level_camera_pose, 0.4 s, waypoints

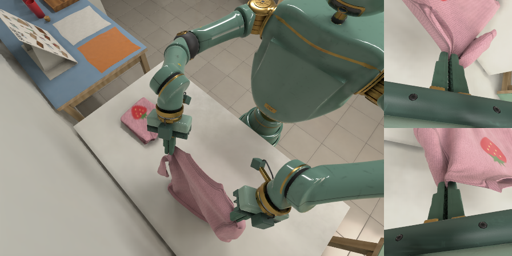R -78 529 173, -10 88 -46, 97 -2 -25, 3. L 104 539 -7, -41 87 -26, 91 36 -21, 3. Base. Camera 948, -2 91 42, 100 2 0
R480632293490588454597498475003 L526635248459587474591536479003 B500500500

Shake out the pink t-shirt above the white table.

R488642300497591459597493478004 L534644254463590478593533481002
